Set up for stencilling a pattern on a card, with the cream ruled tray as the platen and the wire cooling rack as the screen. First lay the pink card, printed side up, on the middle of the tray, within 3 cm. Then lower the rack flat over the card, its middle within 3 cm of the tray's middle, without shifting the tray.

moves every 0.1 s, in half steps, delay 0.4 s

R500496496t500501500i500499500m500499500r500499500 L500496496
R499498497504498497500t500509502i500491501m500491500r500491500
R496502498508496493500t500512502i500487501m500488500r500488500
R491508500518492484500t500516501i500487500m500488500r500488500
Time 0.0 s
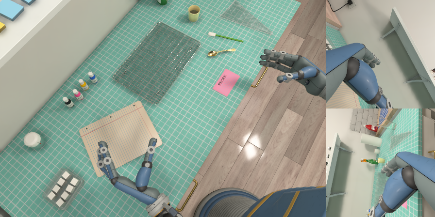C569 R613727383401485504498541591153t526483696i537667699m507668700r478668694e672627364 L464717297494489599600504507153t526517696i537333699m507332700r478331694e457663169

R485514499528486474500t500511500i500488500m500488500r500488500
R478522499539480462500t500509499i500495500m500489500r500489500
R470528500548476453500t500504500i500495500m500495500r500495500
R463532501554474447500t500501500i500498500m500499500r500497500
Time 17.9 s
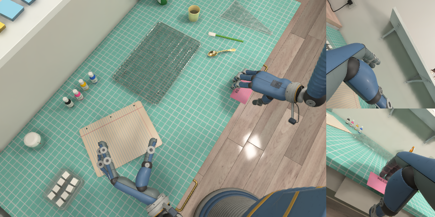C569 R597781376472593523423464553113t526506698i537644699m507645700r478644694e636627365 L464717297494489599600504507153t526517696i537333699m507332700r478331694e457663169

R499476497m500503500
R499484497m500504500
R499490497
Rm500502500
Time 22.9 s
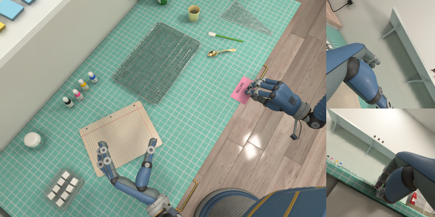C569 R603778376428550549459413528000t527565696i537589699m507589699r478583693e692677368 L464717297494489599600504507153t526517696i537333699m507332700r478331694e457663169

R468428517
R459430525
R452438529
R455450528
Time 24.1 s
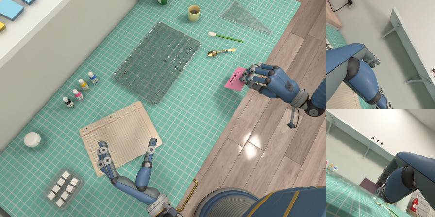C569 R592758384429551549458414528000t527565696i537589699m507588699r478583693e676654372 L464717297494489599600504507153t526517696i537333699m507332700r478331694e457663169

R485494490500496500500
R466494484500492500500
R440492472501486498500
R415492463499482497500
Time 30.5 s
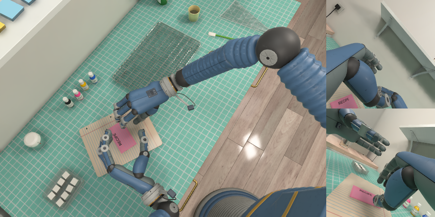C569 R460753337446581475425441469045t527539698i537611699m507610699r478612694e581635343 L458722311491509599597522507095t527486698i537364700m507366700r478366694e461655180

R571482637500530479500 L476516578456496526500t500505500i500499500m500499500
R570486636500530479500 L478518579457498524500m500499500
R570492636500530479500 L479518577457498524500
R570500636500530479500e507506508 L481520576457500524500
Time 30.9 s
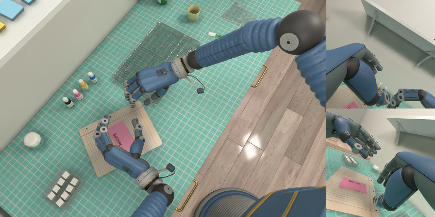C569 R473748360452586481416449482046t527539698i537611699m507610699r478612694e590626346 L453727325486530594592539501085t527479698i537368700m507368700r478366694e468647192

R570504636500530479500e501514510 L483520577457502524500
R571508637501530478500e494522511 L486524576457504524500
R570508636501530478500 L488524576457506524500
R570508636503530479500 L494526574458508523500
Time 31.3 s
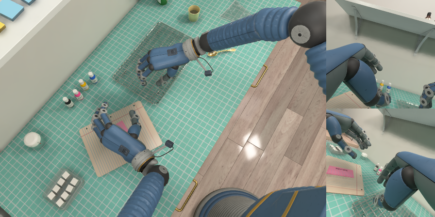C569 R485747385460591487408460499046t527539698i537611699m507610699r478612694e595622347 L449732339480550584586551490090t527483698i537367700m507367700r478366694e477641205

R570508636502530480500 L499526572461510522500
R570510636502530480500 L503526570463510521500
R570512636503530479500e474566518 L506526569466512520500
R568510635503530479500 L509526567469514520500e551546564
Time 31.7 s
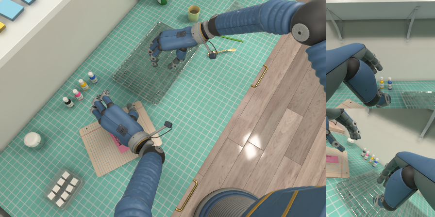C569 R500750413472596492405473518046t527539698i537611699m507610699r478612694e596623348 L446739355475569568576557469090t527483698i537367700m507367700r478366694e487638217

R568508635504530480500 L513526564470516518500e533560552
R566504634504530480500 L515528560473518517500e517572539
R564502630503530481500 L517526557477518517500e511578534
R557498617503526481500 L514524549482516516500e509580530
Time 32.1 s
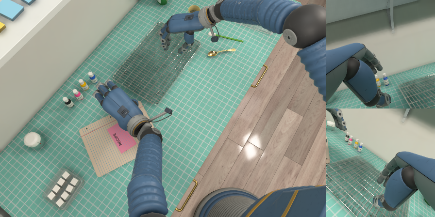C569 R511753434481598494407484533046t527539698i537611699m507610699r478612694e594630351 L446745365472578556567557453090t527483698i537367700m507367700r478366694e498640228

R549498597503522486500 L515520540486514513500e504578523
R536496567506516489500 L512514527491512509500e500568516
R525496541506512494500 L509506516494508506500e501558514
R512494516 Le501544510
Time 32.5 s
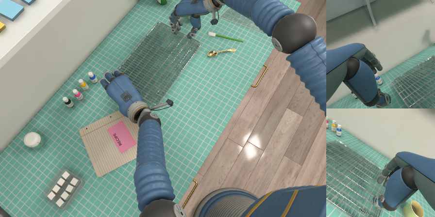C569 R524754458492600495412496548046t527539698i537611699m507610699r478612694e592644355 L449751376470584545556554437090t527483698i537367700m507367700r478366694e501648234

R504494502505504498500
hold
R501496494 L501500494
hold
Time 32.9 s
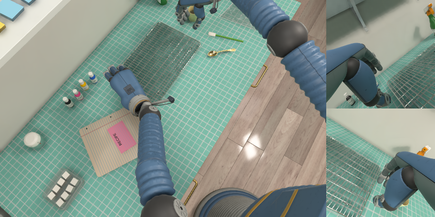C569 R529754469497600496416500555046t527539698i537611699m507610699r478612694e594653359 L450753380469585542550552431090t527483698i537367700m507367700r478366694e500653235

hold
Rt500494501i499508502m501495497r500498499
Rt499477503i496525504m502474479r501480489
R502494492t500462502i492544501m502463452r502459463
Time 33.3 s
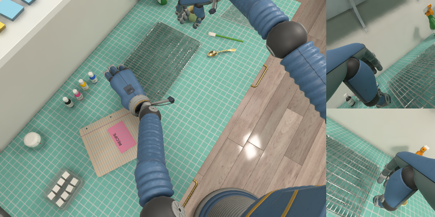C569 R529754469498600498417499555046t527539698i537611699m507610699r478612694e593652358 L450753380469585543550553431090t527483698i537367700m507367700r478366694e500654234

Rt501458498i492542496m503468438r503457431
Rt501472497i494525495m502490452r502476436
Rt500481496i497512496m501500473r502494461 L500498496
Rm500500488r501502483
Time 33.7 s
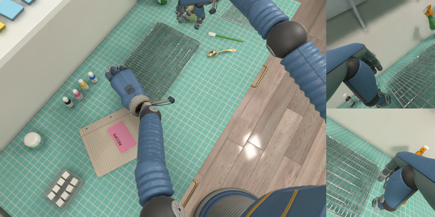C569 R529754469498600498417499555069t526516701i533639704m509582674r479587678e593652358 L450753380469585543550553431090t527483698i537367700m507367700r478366694e500654234

Rm500498494r500501492
Rr500501495
hold
hold
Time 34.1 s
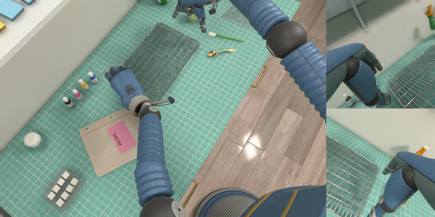C569 R529754469498600498417499555107t526484697i527663699m510571623r482563611e593652358 L450753381469585543550553431090t527483698i537367700m507367700r478366694e500654235

hold
R504494493
hold
hold
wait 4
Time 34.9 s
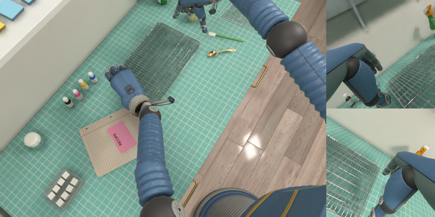C569 R529754469498600498417499555107t526483696i527662699m510570620r482564607e593652358 L450753381469585543550553431090t527483698i537367700m507367700r478366694e500654235

hold
hold
hold
hold
hold
R504494493
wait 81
R504504493t500514502i499491501 L501504494
R504516493t500518502i499488501 L501512494
R506538494t500515501 L503526495
R505556496t500510500i500497498 L505536496
R506568494500500500500t500504500i500494499 L506544497e502572513
R506568494t500504500i500498500 L506546497e494580503
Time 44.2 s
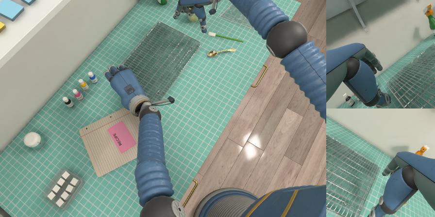C569 R529756469498600498417499555086t527498698i526650702m510570620r482564607e593653358 L450755380469585543550553431090t527483698i537367700m507367700r478366694e500655235

R506556494t500503500i500497500 L505538496
R504540493t500501500 L503530495
R505522491t500507500i501491500m500500496r500501497 L504520497
R505512491t500499500i500501500m500501500r500501500 L504512497
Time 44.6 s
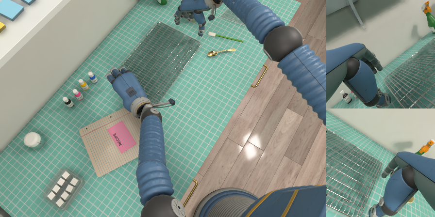C569 R530767469498600497417500555077t527504698i526645700m510570620r482564607e593662360 L451762381469585542550553431090t527483698i537367700m507367700r478366694e499662235

Rt500508500i500494500m500500498r500500498
Rt500498500i500502500m500500502r500500502
Lt500501500
hold
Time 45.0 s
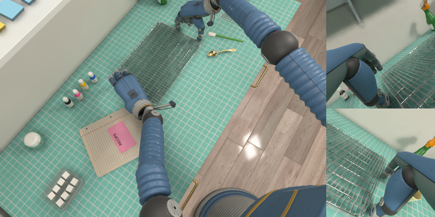C569 R530774469498600497417500555070t527509698i527641700m510570618r482565605e594666360 L451766381469585543550553431089t527483698i537367700m507367700r478366694e498667235

hold
hold
hold
R503494490 Lt500502500
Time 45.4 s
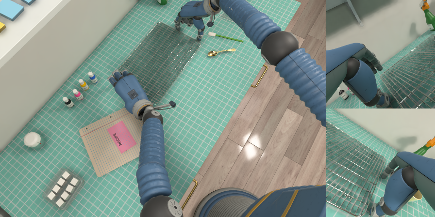C569 R530774469498600497417500555073t526507698i527642700m510570620r482565607e594667361 L452766381469585542550552431089t527482698i537367700m507367700r478366694e498667235

R503492490
Lt500503500
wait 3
R501494489 L504500500
R499494486 L509500505
